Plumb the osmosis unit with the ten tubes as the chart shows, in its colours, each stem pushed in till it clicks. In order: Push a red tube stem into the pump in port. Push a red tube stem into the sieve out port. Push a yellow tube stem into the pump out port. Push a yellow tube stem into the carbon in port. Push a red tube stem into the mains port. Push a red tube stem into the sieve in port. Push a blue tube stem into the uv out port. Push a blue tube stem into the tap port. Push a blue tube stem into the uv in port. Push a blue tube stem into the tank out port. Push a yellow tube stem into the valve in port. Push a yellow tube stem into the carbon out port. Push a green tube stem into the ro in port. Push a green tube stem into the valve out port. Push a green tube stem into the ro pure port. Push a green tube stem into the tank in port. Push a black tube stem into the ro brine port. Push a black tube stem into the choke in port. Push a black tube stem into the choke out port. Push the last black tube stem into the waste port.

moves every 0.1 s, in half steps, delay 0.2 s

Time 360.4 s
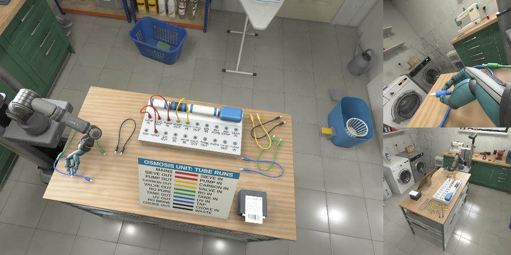C563 R357785338498524403402518506001t509529603i515548604m505538553e326723397

R438500520501564484500
R437500524502564484500
R434500527504564485500
R432500533507564483500
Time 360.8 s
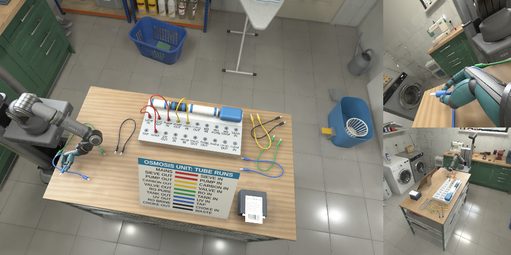C563 R345785342464525410414528542002t509529603i515548604m505538553e326724393

R432498541509564484500
R437496553509564484500
R445494563510564486500
R458492575513564485500
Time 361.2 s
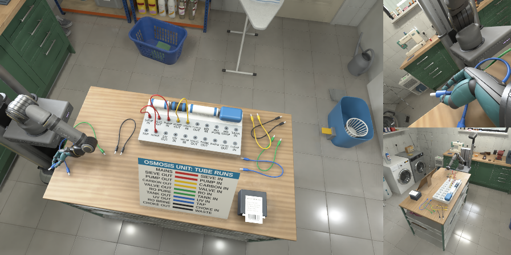C563 R333786349436533431439533572002t509529603i515548604m505538553e321721390

R474492586515564485500
R496490595515564485500
R516488598516564486500
R535486597518564487500
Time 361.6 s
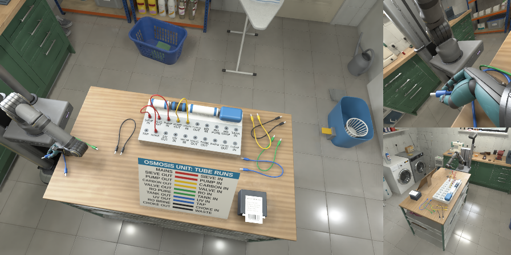C563 R325785363418543462474531592002t509529603i515548604m505538553e315717391

R548486595520564487500
R559488592520564487500
R568488590520564487500
R574488590520564487500
